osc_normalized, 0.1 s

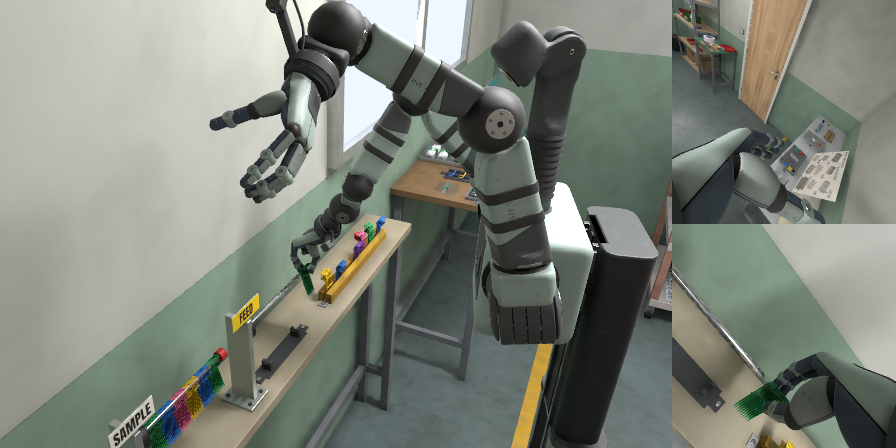R 512 -165 1022, -2 0 -100, 97 -25 -1, 14, tips 13 25 105, 20 51 106, 5 52 105, -9 35 47. L 440 420 1549, 79 44 -43, 60 -71 36, 81, tips 13 10 103, 18 -89 104, 3 -89 105, -11 -90 102. Base. Camera 226 963 1774, 16 -86 -48, -98 -19 1

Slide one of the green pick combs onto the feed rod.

[0.000, 0.000, 0.000, 0.000, 0.000, 0.000, 0.99, 0.000, 0.000, 0.000, 0.000, 0.000, 0.000, 0.000, 0.000, 0.000, 0.000, 0.000, 0.000, 0.000, 0.000, 0.000, 0.000, 0.000, 0.000, -1.00, 0.000, 0.000, 0.000, 0.000, 0.000, 0.000, 0.000, 0.000, 0.000, 0.000, 0.000, 0.000, 0.000, 0.000, 0.000]
